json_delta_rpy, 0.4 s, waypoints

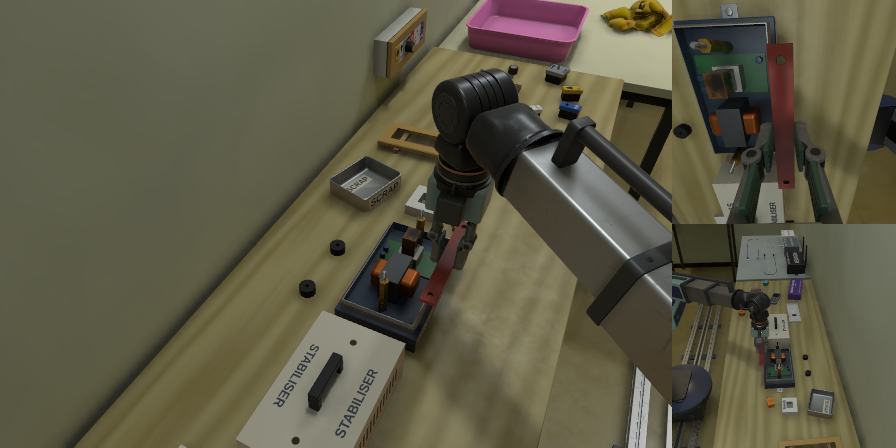R 601 -417 125, 0 0 -100, -100 -1 0, 20. Camera 487 101 639, 37 -65 -67, -88 -47 -3

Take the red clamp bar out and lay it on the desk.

{"arm": {"position": {"x": -49.4, "y": 7.7, "z": -60.0}, "rotation": {"roll": -0.5, "pitch": 0.1, "yaw": 0.0}, "grip": 0.00}}
